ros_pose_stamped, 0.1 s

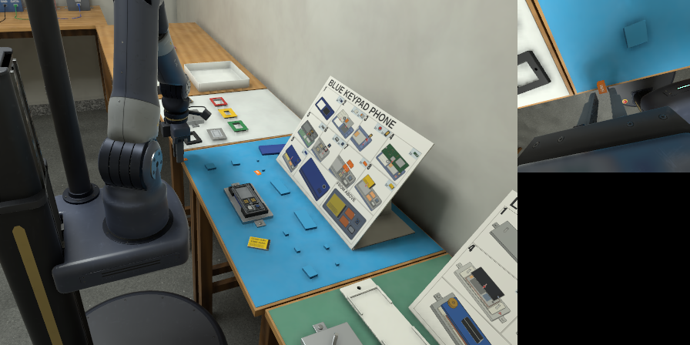R 219 259 817, 0 0 -100, 4 -100 0, 23. Base. Camera -4 -788 1460, 36 76 -55, 92 -39 7
pose: {position: {x: 0.2195, y: 0.2587, z: 0.8171}, orientation: {x: -1.000, y: -0.018, z: 0.000, w: 0.001}}
gripper: {position: 0.0235}
base: {forward: 0.0000, left: 0.0000, turn_left: 0.000}

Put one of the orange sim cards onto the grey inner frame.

pose: {position: {x: 0.2165, y: 0.2588, z: 0.8137}, orientation: {x: -1.000, y: -0.001, z: 0.000, w: 0.001}}
base: {forward: 0.0001, left: -0.0002, turn_left: 0.000}
